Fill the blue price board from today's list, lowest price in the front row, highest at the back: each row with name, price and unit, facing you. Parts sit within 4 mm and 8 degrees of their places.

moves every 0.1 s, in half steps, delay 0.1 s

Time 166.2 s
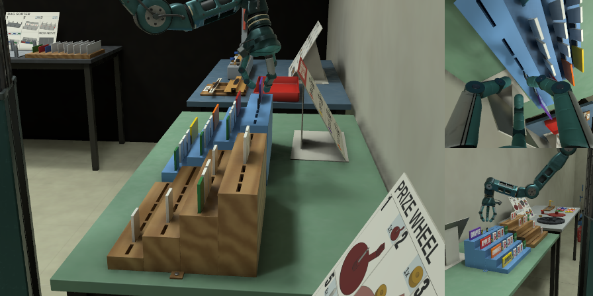C517 R523573618503598519461484591033t500475652i522512652m478513653e450527607

R484502393490500502500
R484500393490500502500
R483500393489500504500
R484500391490500502500
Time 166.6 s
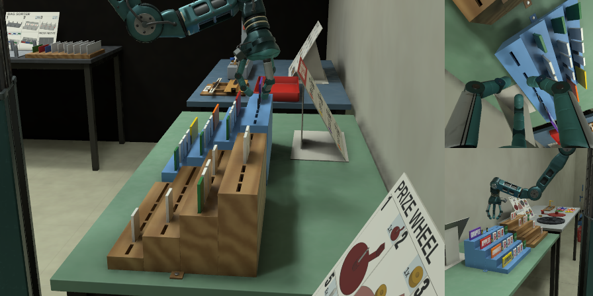C517 R519573596502599512462489592033t500475652i522512652m478513653e447530599

R484502391490500502500
R484502391490500502500
R484500393490500502500
R484500393491500500500
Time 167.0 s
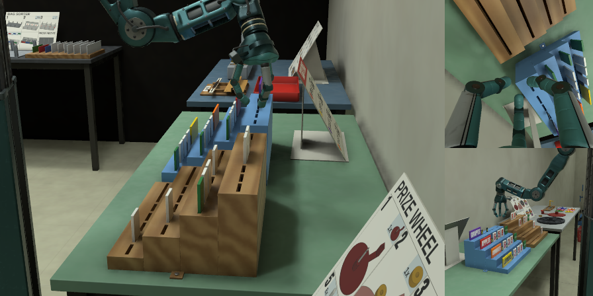C517 R516573573501600506462495592033t500475652i522512652m478513653e445531591

R484500393493500501500
R484502391493500501500
R483504393
R483508400
